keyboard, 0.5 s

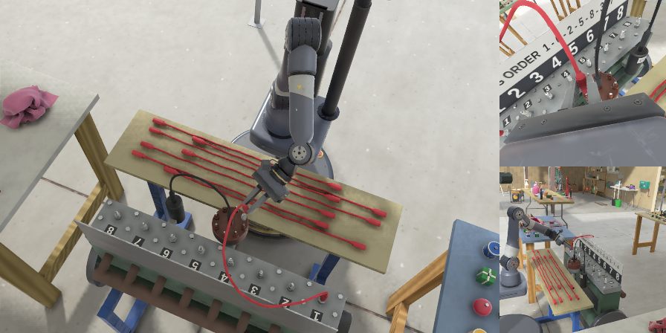R 46 1234 571, -67 53 -52, -62 0 79, 17. Base. Camera 1419, 4 87 50, 100 -4 0

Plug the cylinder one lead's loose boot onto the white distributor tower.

> a4 f43 w18 k6 j7 x17
